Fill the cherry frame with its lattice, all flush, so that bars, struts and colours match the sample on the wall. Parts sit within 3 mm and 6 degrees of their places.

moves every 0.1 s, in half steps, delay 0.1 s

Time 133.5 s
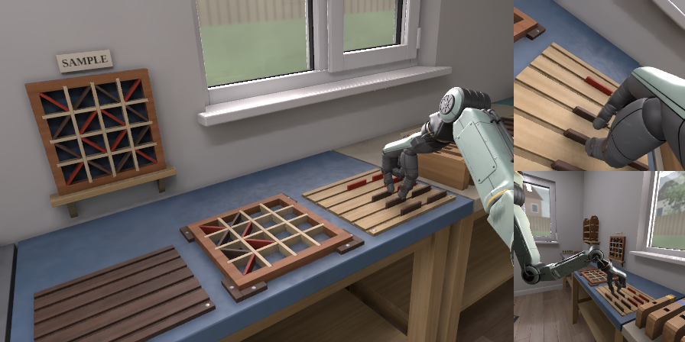C521 R580600455495600505460493592005t519539649i521574651m508552589r487548579e594576346

R502526501498500499500t500501500i500497500
R501526498t500505500i500494500
R500520500i500494500
R500510500t500504500i501493500
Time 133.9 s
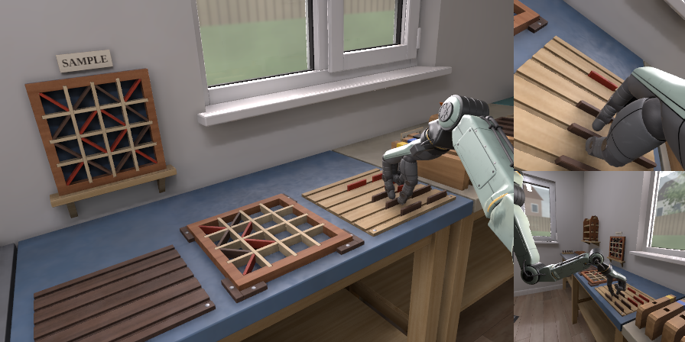C521 R580605455496600504460494592001t519541649i521570651m508552589r487548579e594576345

Rt500504500i501493500
R500502500t500504500
R500500500t501502499i501495498
R500492500t501507497i502491496m500500498r500500498
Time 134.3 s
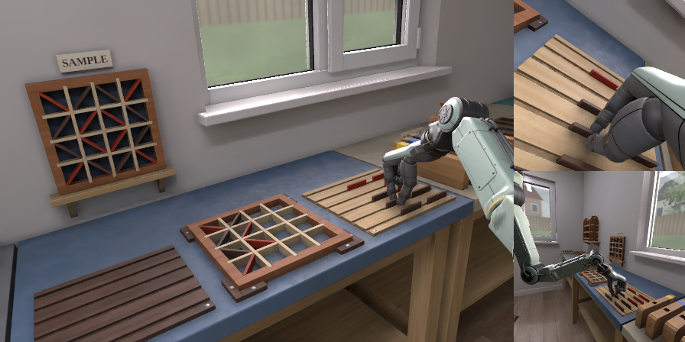C521 R580606455496600505460494592000t519543649i522566651m508552589r487548579e594576345

R500482500t501512496i502487495m500500496r500500496
R500468500t501514496
R496462498500502500500t501513496m500500496r500500496
R478468486500510500500i502487495m500500496r500500497
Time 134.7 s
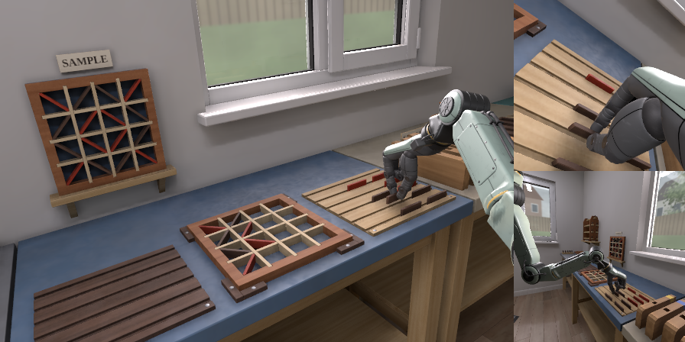C521 R580601455496600505461494592000t519544648i522565650m508552585r487548576e594576346

R455480472500518500500m500500496r500500497
R432490456500522500500m500500496r500501497
R415492444500526500500
R409496442500526500500m500500496r500501497
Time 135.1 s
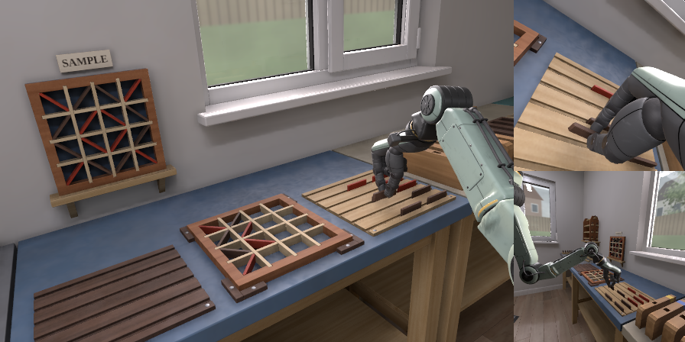C521 R568597448496600505474494596000t519544648i522565650m508552580r487549572e590577341

R409498444500526500500
R410500445498526499500m500501497r500501497
R411500443497524501500
R412502446499524502500
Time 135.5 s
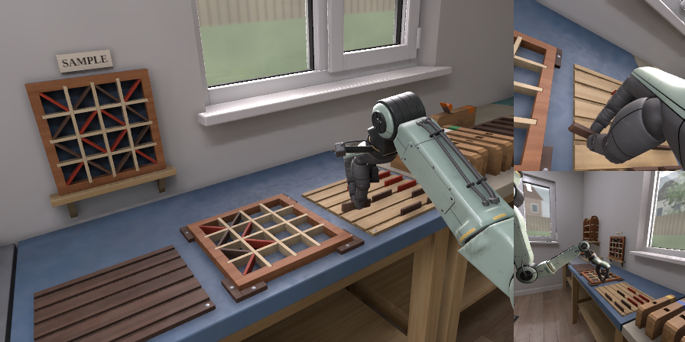C521 R548596435498600506495494600000t519544648i522565650m508553577r487550568e585579332

R412502446500524500500t502512496m500501499r500502499
R410504445499524502500
R409504444499526502500
R409506444497526501500
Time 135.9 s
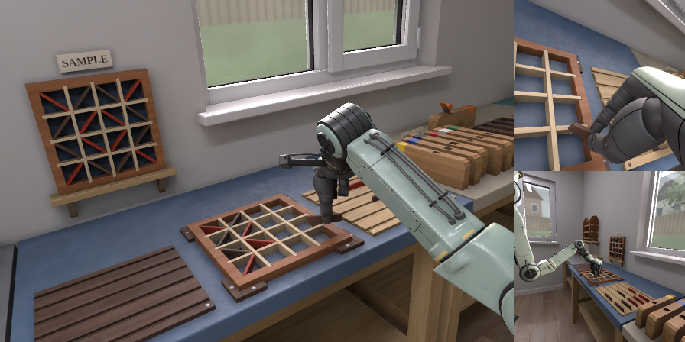C521 R528597423499600507514493599000t519544648i522565650m508554576r487552567e580579329

R409508442497526501500
R414510446498524499500
R424512453498522499500
R445512466499516502500
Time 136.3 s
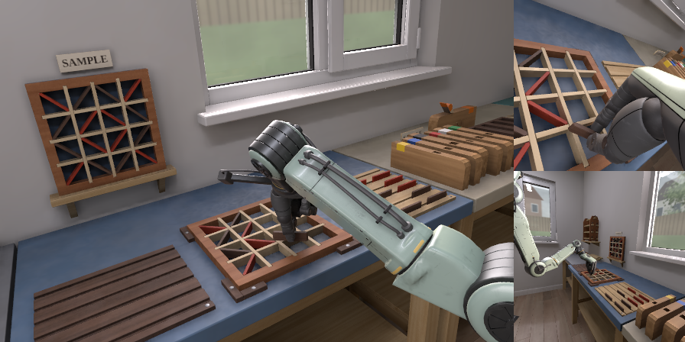C521 R509599411501600507533493594000t519544648i522565650m508554576r487552567e569577331

R467512480499508502500
R485508489
hold
hold
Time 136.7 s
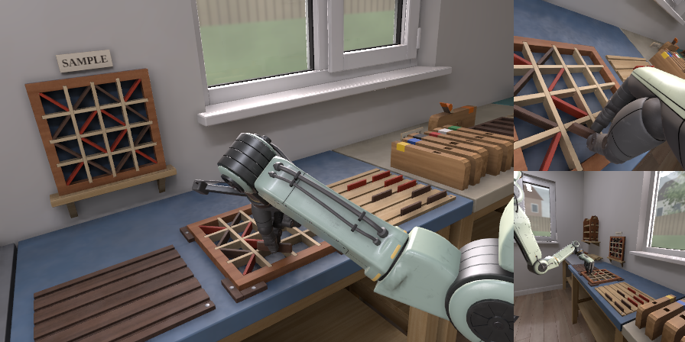C521 R502601407500600507539494592000t519544648i522565650m508554576r487552567e564575332

R499500502
hold
R500500500499500497500
R499502502496502490500
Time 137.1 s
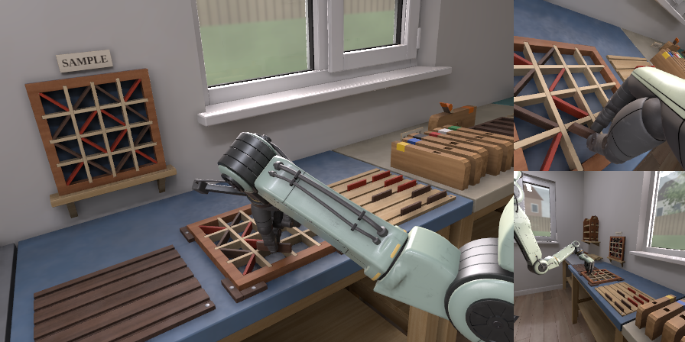C521 R502601407500600506539494592000t519544648i522565650m508554576r487552567e564575332

R497504501493504486500
R497506501495502487500
R495506502
R495504502499500497500
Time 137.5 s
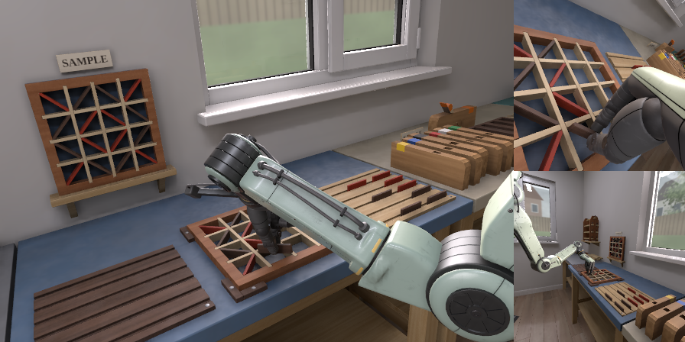C521 R502602407509600503539494592000t519544648i522565650m508554576r487552567e559574334

R496502500499500502500
R498504499501500507500
R503508499504500510500
R504516500503500512500
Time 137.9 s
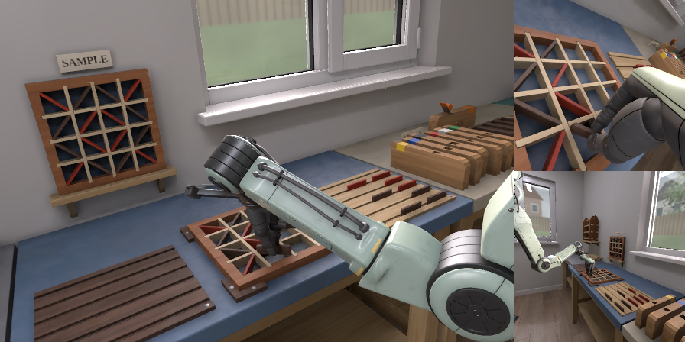C521 R502603407507600503540495592000t519545648i522565650m508554576r487552567e559574334

R503520499503500512500
R503520499
R502516501t504512496i502488496
R500508500
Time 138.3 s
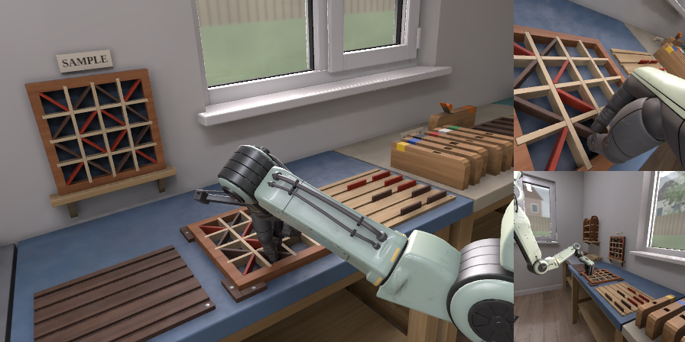C521 R502607407500600505540495591000t519545648i522565650m508554576r487552567e564576332

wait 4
Rt502507498i501492498
Rt500501500i500499500
Rt500499500i500501500
hold
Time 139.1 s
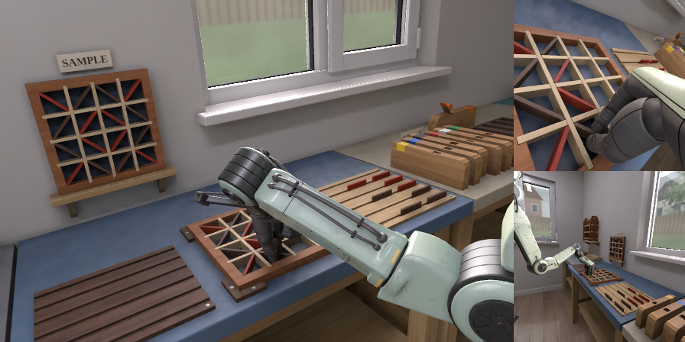C521 R502607407500600505540495591000t519544648i522566651m508554575r487552567e564576332

Rt500499500
Ri500501500
Rt500496500i499504500
R500498500t501493500i499509499m500500502r500498505
R500492500i499507499m500498508r500498506
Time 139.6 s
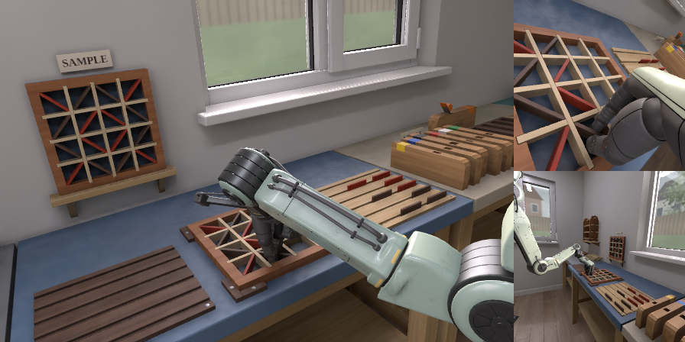C521 R502607407500600505540495591001t519541648i521569651m508554576r487552567e564576332

R500484500t500498500i499504499m500496508r500499506
R500476500t500501500m500500506r500499507
R503470503500498500500t500502500i500499500m500501505r500499506
R521470517500490500500m500502504r500498505
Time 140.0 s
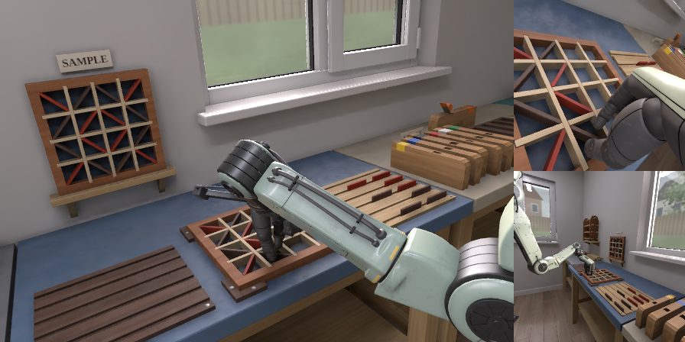C521 R502603407500600505540495592007t520537648i521575650m508552584r487550576e564575332

R540476534500482500500m500500503
R563482551500478500500m500500502
R579486564502474501500m500500502
R586490569502474501500m500500502
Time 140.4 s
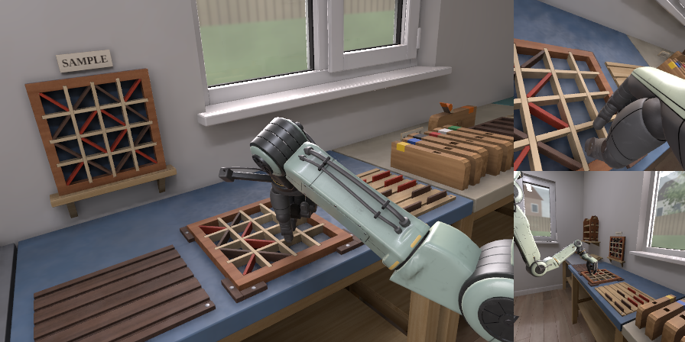C521 R513598416499600505526495596006t520538648i521574650m508553588r487548579e569577333

R584492568503474499500
R584494568503472499500
R586496569502474501500
R586500569502474501500
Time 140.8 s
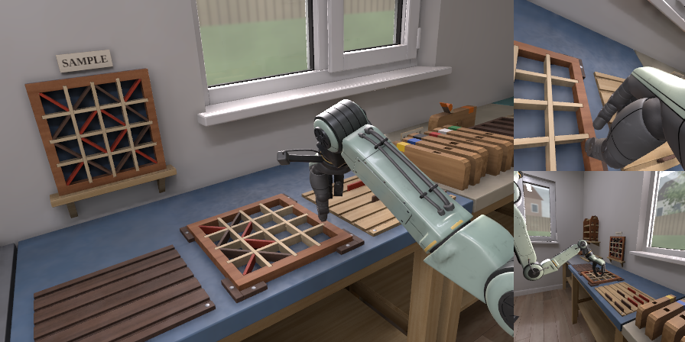C521 R532597431498600505505495600006t520538648i521574650m508553589r487548579e578578333

R586500569502474501500
R584500568503474499500
R584502568503474499500
R584504568504474502500
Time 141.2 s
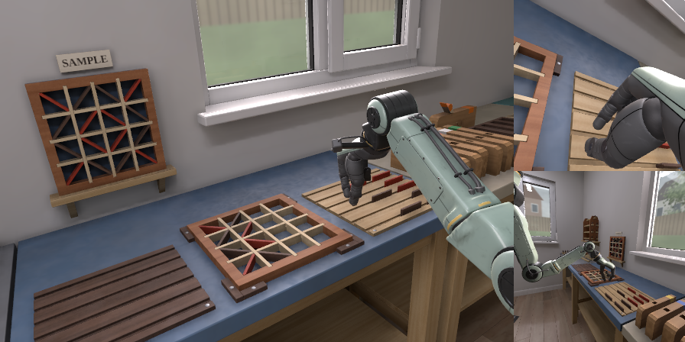C521 R551597446497600505485494599006t520538648i521574650m508553589r487548579e584578338

R584506568502474501500
R578508563503476499500
R568510555503478499500
R549512538502486501500
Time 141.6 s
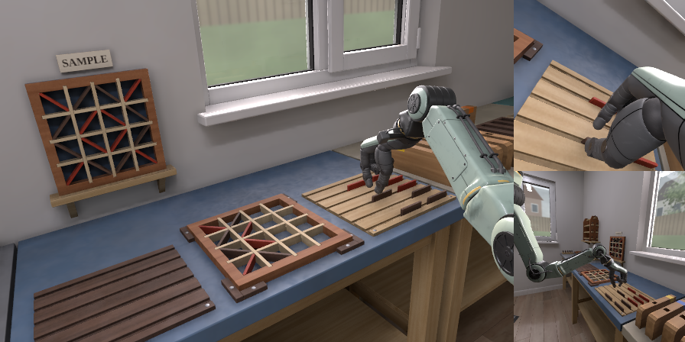C521 R569598461495600506466493594006t520538648i521574650m508553589r487548579e589575349

R527512522502494501500
R512508507
R502502501501500498500
R498500499
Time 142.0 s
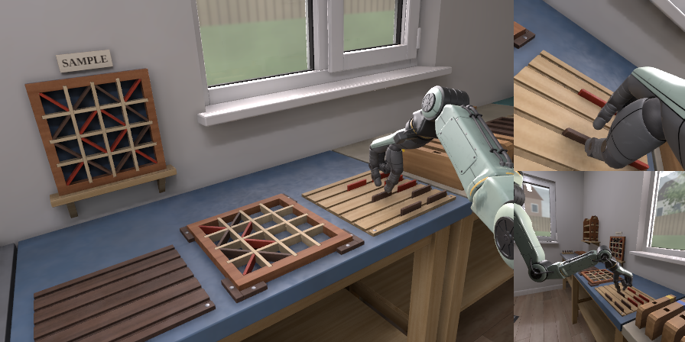C521 R575600465495600506461493592006t520538648i521574650m508553589r487548579e592573354

hold
R500502500
R500512500498500499500
R500524500t500501500
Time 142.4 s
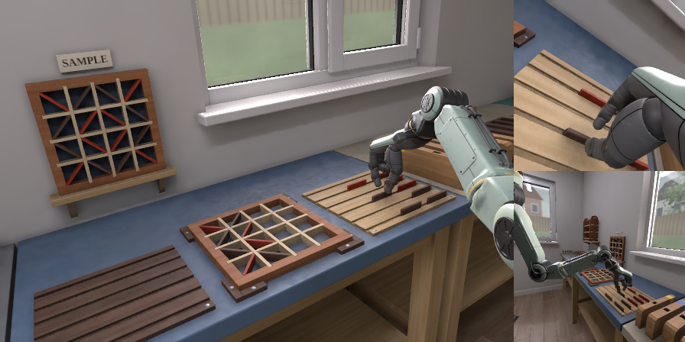C521 R574601465495600506461493592006t520538648i521574650m508553589r487548579e592573354

R500524500499500497500t500504500i501496500
R499520497
R498510499t500504500
Rt500504500i500496500
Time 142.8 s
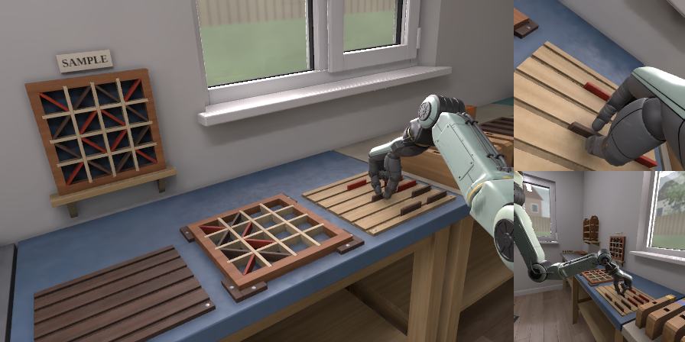C521 R574606465496600505461494592001t520541648i522570650m508553589r487548579e592573354

Rt500504500
Rt500504500i500496500
Rt499500500i500499500
R500500500t500504498i501496498m500500499
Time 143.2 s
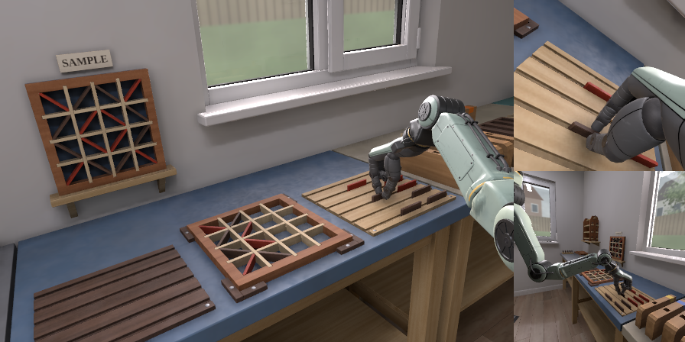C521 R574606465496600505461494592000t520544649i522568650m508553589r487548579e592573354

R500492500t501509497i502491497m500500496r500500497
R500480500t501513496i502489496r500500496
R500468500m500500496
R498462499i501489496m500500496r500500496
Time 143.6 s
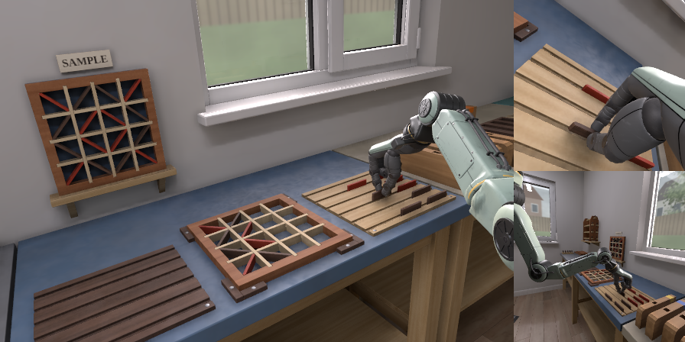C521 R574603465496600505461494592000t520546648i522567650m508553586r487548576e592573354

R477468497500508500500m500500496
R453480493499518502500m500500496r500500497
R427490489500522500500m500500496r500501497
R409492485500524500500
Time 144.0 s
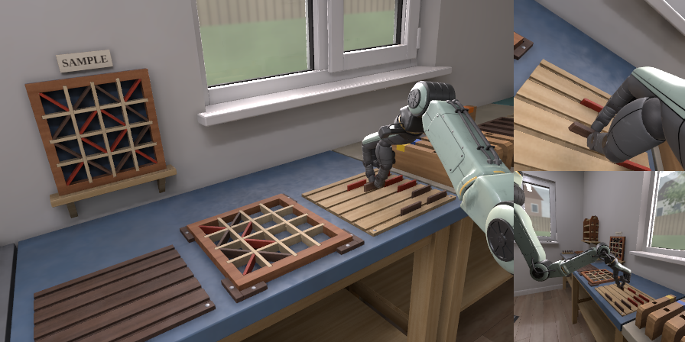C521 R567597464496600505470494595000t519546648i522566650m508553581r487548573e590573354

R402494485500526500500m500500497r500501497
R402498485500528500500t502511496m500501497r500501497
R404500486500526500500
R404500486500526500500
